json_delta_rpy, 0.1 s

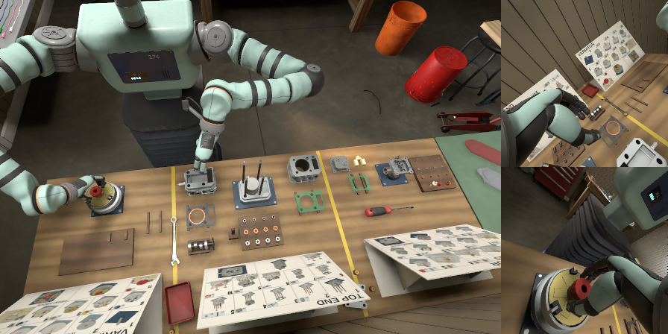R 384 -242 102, 0 0 -100, -83 56 0, 42, tips 13 12 105, 18 67 105, 4 67 105. L 407 134 279, -5 -26 -97, -98 17 0, 30, tips 13 -18 105, 18 -61 105, 4 -60 105. Base. Camera 775 202 965, -43 10 -89, 14 99 5

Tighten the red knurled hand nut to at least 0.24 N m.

{"right": {"position": {"x": 0.7, "y": 0.8, "z": 0.6}, "rotation": {"roll": -0.3, "pitch": -0.1, "yaw": 11.5}}, "left": {"position": {"x": 0.2, "y": 0.6, "z": -0.1}}}
